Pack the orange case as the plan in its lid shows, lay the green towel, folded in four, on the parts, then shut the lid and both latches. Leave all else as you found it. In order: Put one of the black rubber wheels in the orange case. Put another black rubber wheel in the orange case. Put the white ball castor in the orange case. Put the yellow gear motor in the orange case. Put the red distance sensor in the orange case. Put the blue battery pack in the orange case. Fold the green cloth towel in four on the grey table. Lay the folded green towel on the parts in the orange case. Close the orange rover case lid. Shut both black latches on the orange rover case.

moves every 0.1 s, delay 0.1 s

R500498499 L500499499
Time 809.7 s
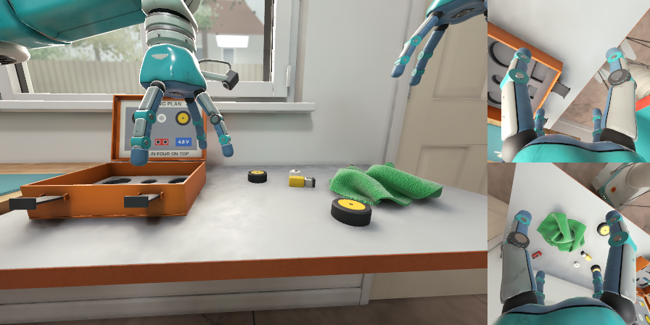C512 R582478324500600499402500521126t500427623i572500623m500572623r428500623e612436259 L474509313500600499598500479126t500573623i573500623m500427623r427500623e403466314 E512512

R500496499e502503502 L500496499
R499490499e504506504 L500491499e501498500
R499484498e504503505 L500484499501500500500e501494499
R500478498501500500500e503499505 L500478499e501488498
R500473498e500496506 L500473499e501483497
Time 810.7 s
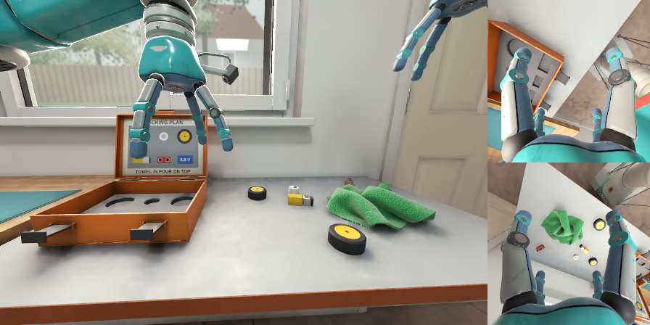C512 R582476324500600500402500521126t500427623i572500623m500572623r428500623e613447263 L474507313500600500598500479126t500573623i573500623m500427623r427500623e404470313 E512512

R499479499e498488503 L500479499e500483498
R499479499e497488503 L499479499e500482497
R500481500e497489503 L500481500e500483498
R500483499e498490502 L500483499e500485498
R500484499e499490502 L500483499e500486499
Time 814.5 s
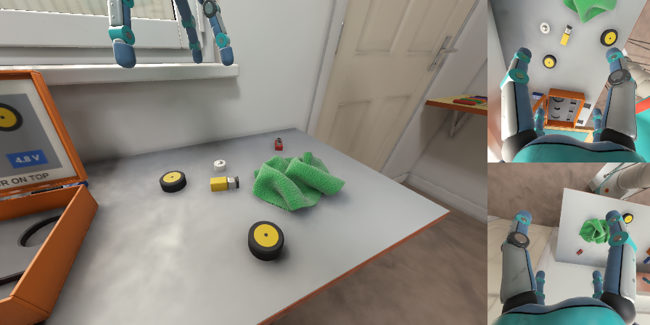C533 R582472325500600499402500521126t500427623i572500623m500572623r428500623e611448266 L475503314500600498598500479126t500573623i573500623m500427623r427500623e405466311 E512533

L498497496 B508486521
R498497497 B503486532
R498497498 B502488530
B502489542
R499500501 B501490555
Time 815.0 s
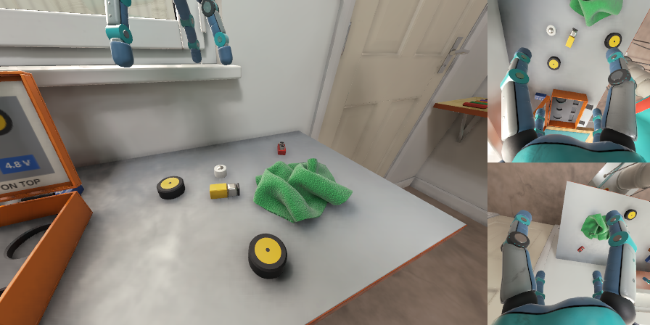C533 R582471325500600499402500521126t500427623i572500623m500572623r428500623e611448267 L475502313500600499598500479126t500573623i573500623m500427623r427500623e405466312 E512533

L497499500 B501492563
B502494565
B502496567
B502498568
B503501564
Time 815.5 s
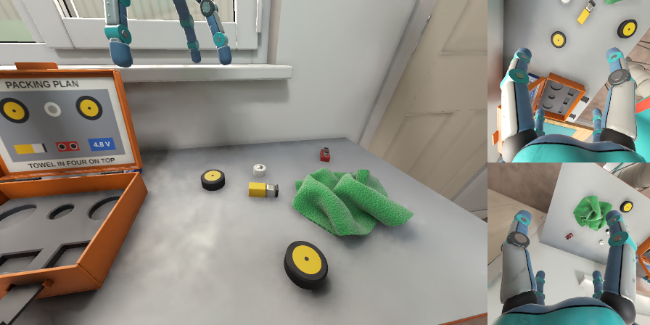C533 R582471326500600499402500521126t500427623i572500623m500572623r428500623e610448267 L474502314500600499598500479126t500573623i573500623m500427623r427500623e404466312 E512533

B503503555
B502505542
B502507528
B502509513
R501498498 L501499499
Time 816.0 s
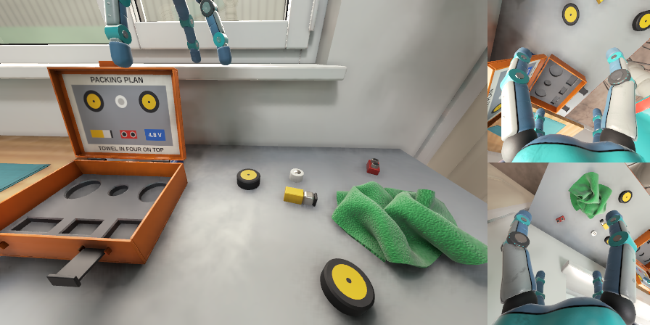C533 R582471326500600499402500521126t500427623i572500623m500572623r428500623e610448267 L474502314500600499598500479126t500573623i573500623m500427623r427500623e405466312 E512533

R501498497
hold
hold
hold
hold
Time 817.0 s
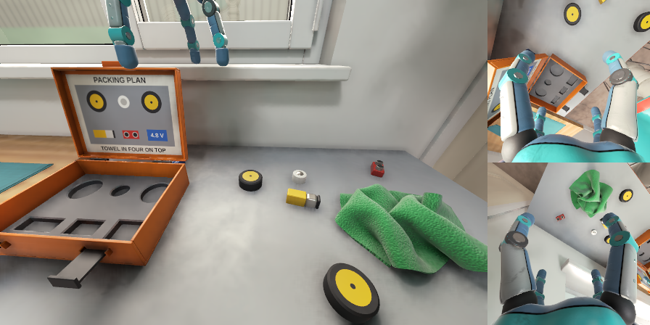C533 R582471325500600499402500521118t500434624i566500624m500566624r434500624e611448267 L475502314500600499598500479117t500565624i565500624m500435624r435500624e405466312 E512533

Rt500506500i490500500m500490500r510500500 Lt500494500i489500500m500511500r511500500
Rt500505500i489500500m500489500r511500500 Lt500495500i489500500m500511500r511500500
Rt500505500i488500500m500488500r512500500 Lt500495500i488500500m500512500r512500500
Rt500506500i489500500m500489500r511500500 Lt500494500i490500500m500510500r505500500
Rt500508500i489500500m500489500r511500500 Lt500492500i495500500m500505500r505500500
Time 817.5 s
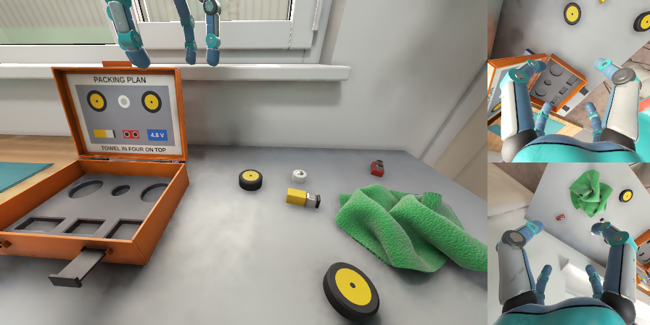C533 R582471325500600499402500521091t500445623i549500623m500549623r451500623e611448267 L475502314500600499598500479090t500554623i549500623m500451623r451500623e405466312 E512533

Rt500508500i495500500m500495500r505500500 Lt500491500i497500500m500503500r504500500
Rt500509500i495500500m500495500r505500500 Lt500501500i496500500m500504500r504500500
Rt500508500i496500500m500496500r504500500 Lt500494500i484500498m500516498r516500498
Rt500501499i495500499m500495499r505500499 Lt500499500i499500500m500501500r501500500
Rt500508498i484500496m500484496r516500496 Lt500489499i490500498m500510498r511500498
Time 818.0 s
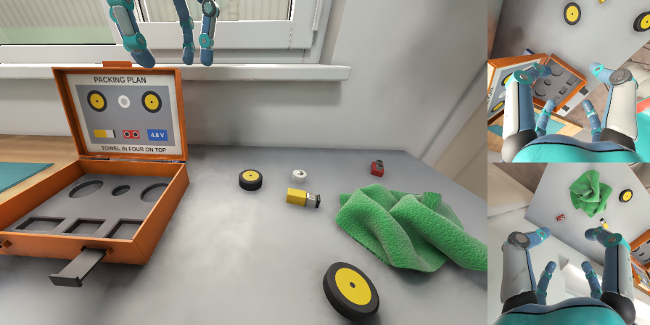C533 R582471325500600499402500521068t500458623i539500623m500539623r461500623e611448267 L475502314500600499598500479073t500547623i539500623m500461623r460500623e405466312 E512533

Rt500502500i499500500m500499500r501500500 Lt500498500i507500501m500493501r494500501
Rt500510499i489500498m500489498r511500498
Rt500501501i507500502m500507502r493500502 Li508500501m500492501
hold
Lt500501500
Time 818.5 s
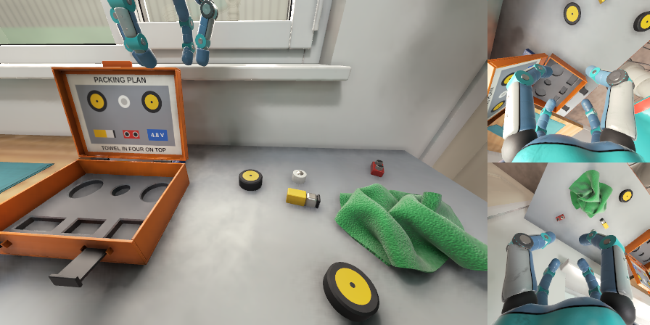C533 R582471325500600499402500521050t500466622i529500622m500529622r471500622e611448267 L475502314500600499598500479070t500542623i541500623m500459623r459500624e405466312 E512533

Ri503500500m500503500r497500500
hold
hold
hold
hold
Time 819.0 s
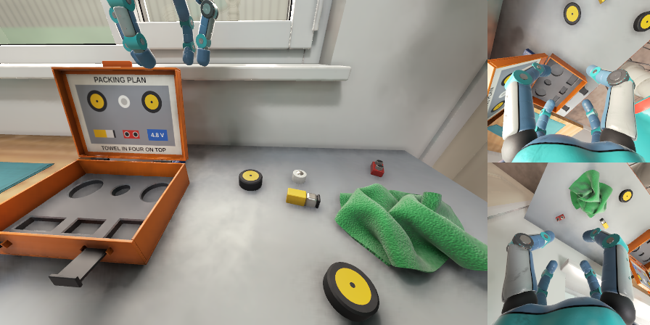C533 R582471325500600499402500521059t500464623i536500623m500536623r464500623e611448267 L475502314500600499598500479072t500543623i543500623m500457623r458500624e405466312 E512533

L502502500500502500500
L507509503500505500500e504497501
L515519507500510500500e509499503
L522529510501515500500
L526536513501518500500
L529539515500519499500
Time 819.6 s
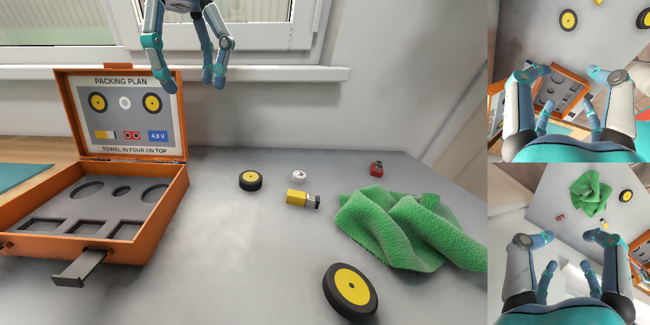C533 R582472325500600499402500521059t500464623i536500623m500536623r464500623e611448267 L480511317499600499594500465072t500543623i543500623m500457623r458500624e410468313 E512533

L530541514500520499500
L530540514501520499500
L528540514501520500500
L525540512501518500500
L518538508501514499500
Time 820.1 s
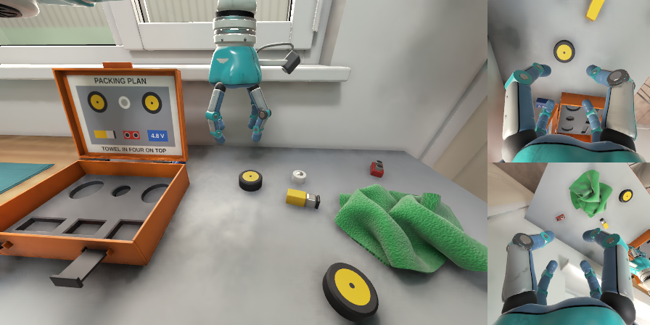C533 R582472325500600499402500521059t500464623i536500623m500536623r464500623e611448267 L496534325500600499575500434072t500543623i543500623m500457623r458500624e425480315 E512533

L510537504501507499500
L505532502
L502525500
L500516500
L499507499
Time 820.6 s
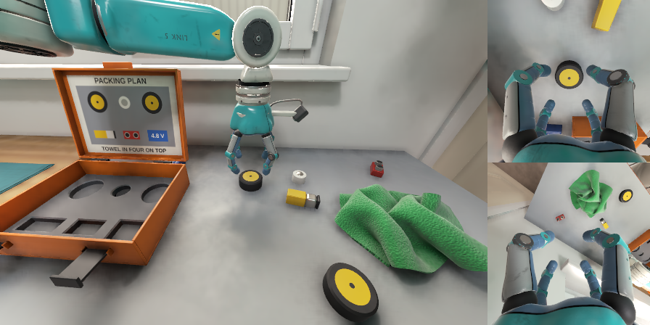C533 R582472325500600499402500521059t500464623i536500623m500536623r464500623e611448267 L502553327500600500566500425072t500543623i543500623m500457623r458500624e431490314 E512533

hold
hold
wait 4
R500497498 L500497499
hold
L500497499
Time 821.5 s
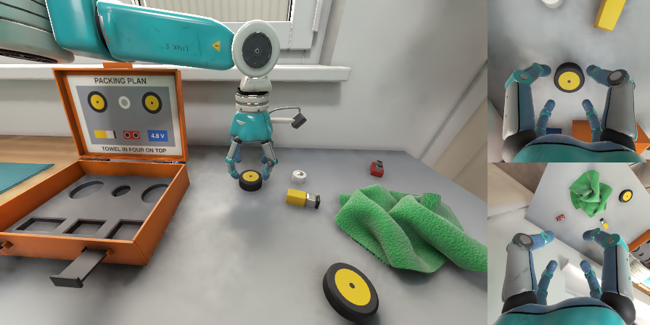C533 R582471325500600499402500521059t500464623i536500623m500536623r464500623e611448267 L502555327500600500566500425072t500543623i543500623m500457623r458500624e431491313 E512533

hold
hold
L499507499
L499515499
L499517499
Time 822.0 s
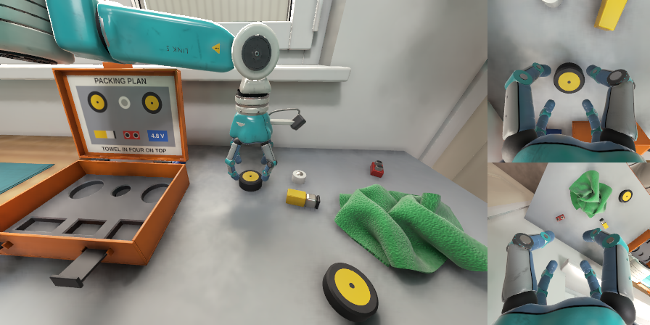C533 R582471325500600499402500521059t500464623i536500623m500536623r464500623e611448266 L502557327500600500566500425072t500543623i543500623m500457623r458500624e431491313 E512533

L499515499
L499509499
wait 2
Lt500496500i496500500m500504500r504500500
Lt500495500i495500500m500505500r505500500
Lt500495500i495500500m500505500r505500500
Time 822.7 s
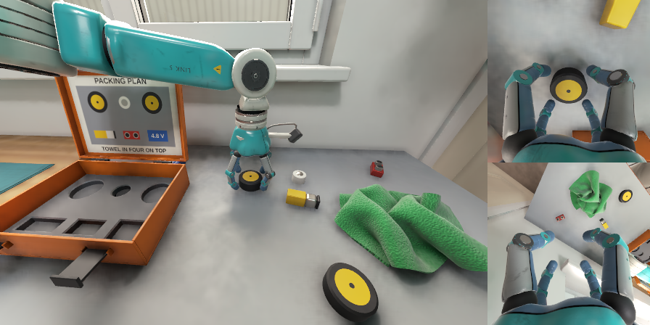C533 R582471325500600499402500521059t500464623i536500623m500536623r464500623e611448266 L501562327500600500566500425071t500542623i542500623m500458623r458500624e432494312 E512533

Lt500495500i495500500m500505500r505500500
Lt500495500i495500500m500505500r506500500
Lt500494500i495500500m500505500r506500500
Lt500494500i494500500m500506500r506500500
Lt500494500i494500500m500506500r506500500
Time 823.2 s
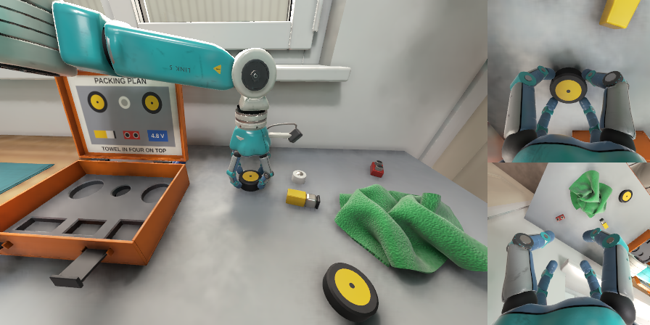C533 R582471325500600499402500521059t500464623i536500623m500536623r464500623e611448266 L501562327500600500566500425055t500534623i535500623m500465624r466500624e432494312 E512533

Lt500495498i493500498m500507498r507500498
Lt500487495i481500493m500519493r520500492
Lt500478491i469500486m500530486r531500485
Lt500476489i467500484m500533484r533500483
Lt500477490r532500484
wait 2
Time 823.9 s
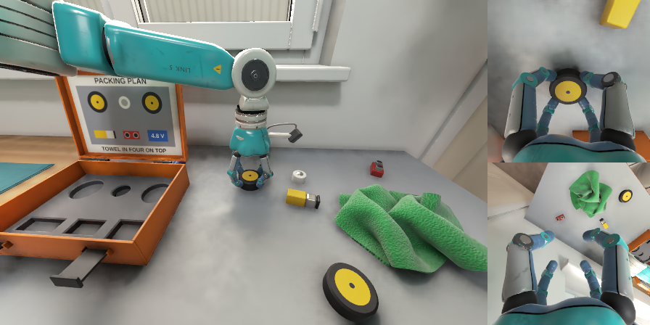C533 R582471325500600499402500521059t500464623i536500623m500536623r464500623e611448266 L501562327500600500566500425049t500531623i532500623m500468623r470500623e432494312 E512533

hold
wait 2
L500489499
L500479499
L499466499
L497459497
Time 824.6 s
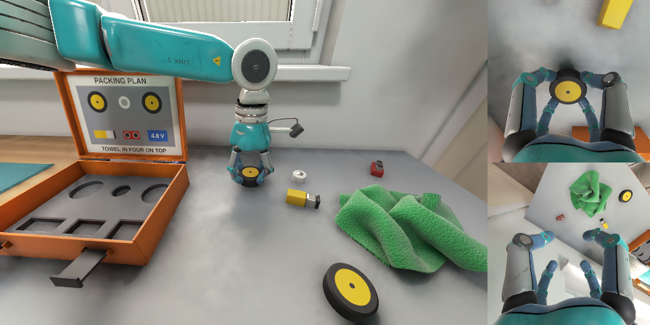C533 R582471325500600499402500521059t500464623i536500623m500536623r464500623e611448266 L501558327500600500566500425049t500531623i532500623m500468623r470500623e431492313 E512533

L487462488
L475472478
L466484471
L461494468
L456499474
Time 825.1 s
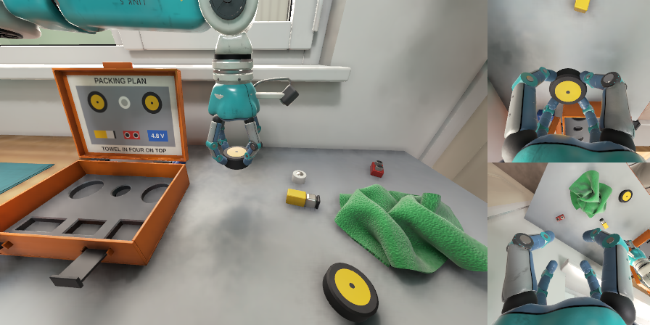C533 R582471325500600499402500521059t500464623i536500623m500536623r464500623e611448266 L492542319501600500566500425049t500531623i532500623m500468623r470500623e420484314 E512533

L453500483
L451500494
L451500502
L453500505
L457501505
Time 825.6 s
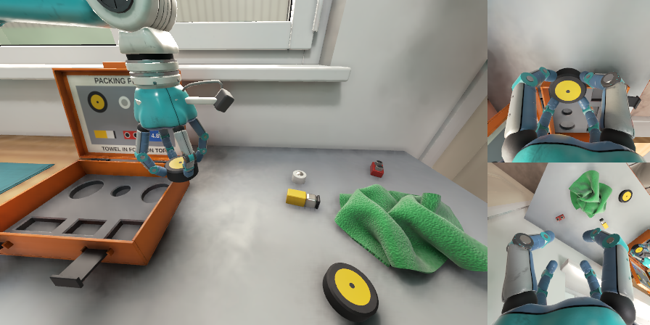C533 R582471325500600499402500521059t500464623i536500623m500536623r464500623e611448267 L467543312500600500566500425049t500530623i532500623m500468623r470500623e395482307 E512533

L467500504
L478499503
L490499502
L497499500
hold
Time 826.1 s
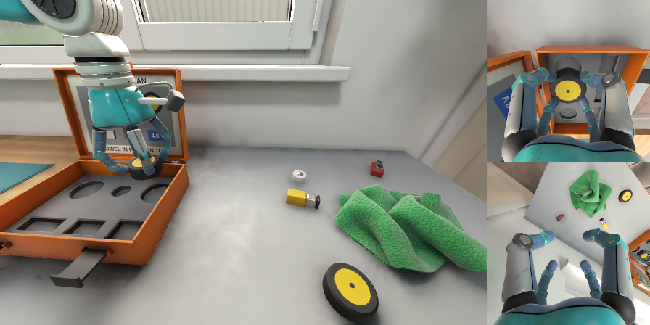C533 R582471325500600499402500521059t500464623i536500623m500536623r464500623e611448267 L451543315500600500566500425049t500530623i532500623m500468623r470500623e381478299 E512533

hold
hold
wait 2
L500508499
L500518499
L500525499
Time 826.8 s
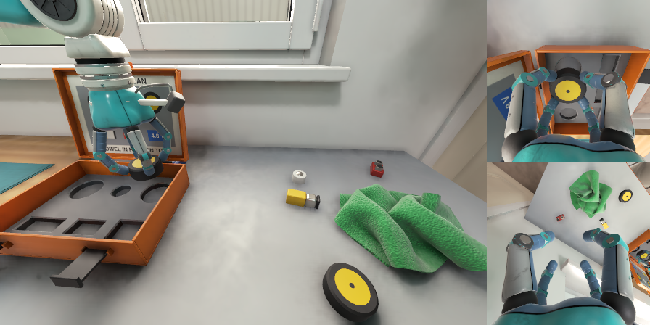C533 R582471325500600499402500521059t500464623i536500623m500536623r464500623e611448267 L451545315500600500566500425049t500530623i532500623m500468623r470500623e381479299 E512533

L501526500
L500521500
L500514499
L500510499
L500508499
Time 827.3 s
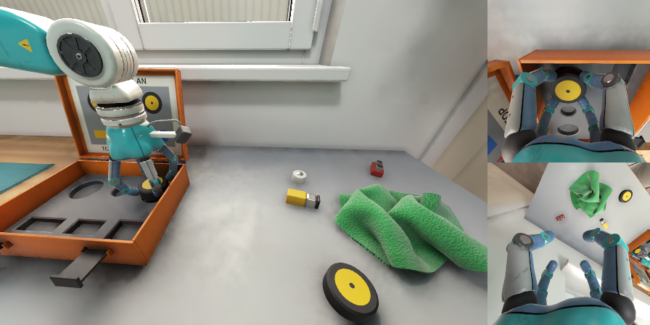C533 R582471325500600499402500521059t500464623i536500623m500536623r464500623e611448266 L451557315500600500566500425049t500530623i532500623m500468623r470500623e383486299 E512533

L500504499
hold
hold
hold
hold
Lt500488496i483500494m500518494r517500494
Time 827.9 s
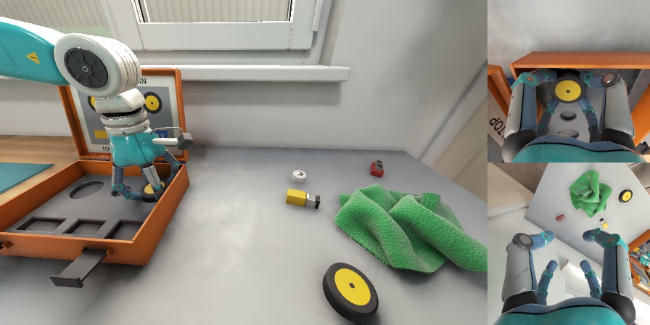C533 R582471325500600499402500521059t500464623i536500623m500536623r464500623e611448267 L451559315500600500566500425049t500530623i532500623m500468623r470500623e383488299 E512533

L500498499t500501500i499500500m500501500r501500500
Lt500502500i501500500m500499500r499500500
Lt500502500i502500500m500498500r498500500
Lt500503500i503500500m500497500r497500500
L500497500m500497500r497500500
L499489499t500502500r497500500
L500479499t500502500m500499500
L502466498r498500500
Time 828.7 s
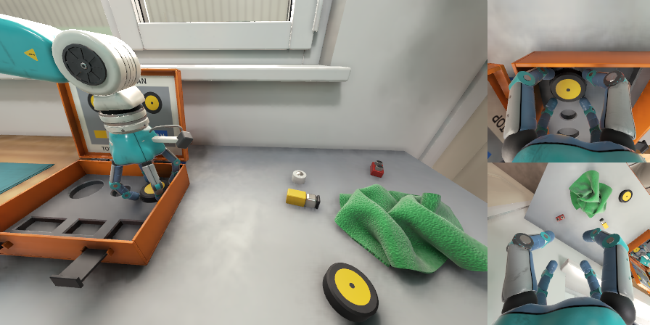C533 R582471325500600499402500521059t500464623i536500623m500536623r464500623e611448266 L451558314500600500566500425058t500535623i536500623m500463623r465500623e383487299 E512533

L506459496t500504500i504500500m500496500r495500500
L520466488t500506500i506500500m500494500r494500500
L535479480
R500499499 L544490476
L546496475r498500500
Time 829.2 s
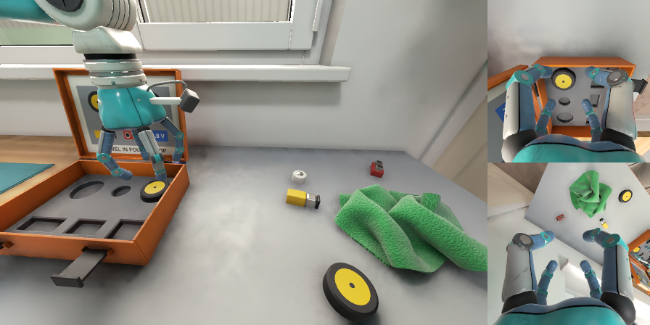C533 R582471325500600499402500521059t500464623i536500623m500536623r464500623e611448267 L460542310500600500566500425069t500541623i541500623m500459623r459500623e388481304 E512533

L546499475e550510519
L546499475e553508516
L547499474500501500500e553506513
L546499475e555507508
L546499475
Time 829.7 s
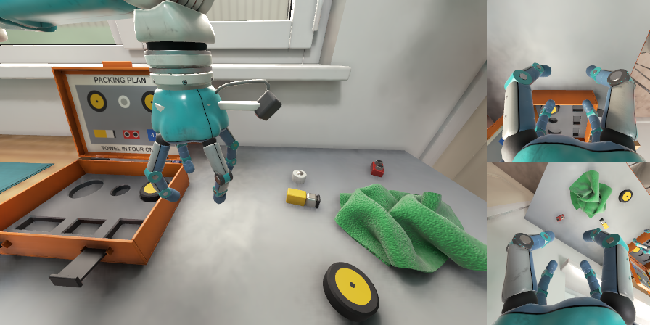C533 R582471325500600499402500521059t500464623i536500623m500536623r464500623e611448266 L485541297500600500566500425071t500542623i542500623m500458623r458500623e415485313 E512533

L547499474
L546499474
L546499475
L546499475
L546500475
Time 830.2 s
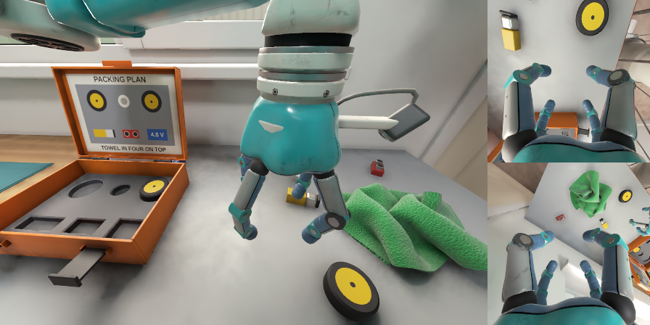C533 R582471325500600499402500521059t500464623i536500623m500536623r464500623e611448267 L511540284500600500566500425071t500542623i542500623m500458623r458500623e445488313 E512533

L542504477
L535511481
L522522488
L510530494
L503527498
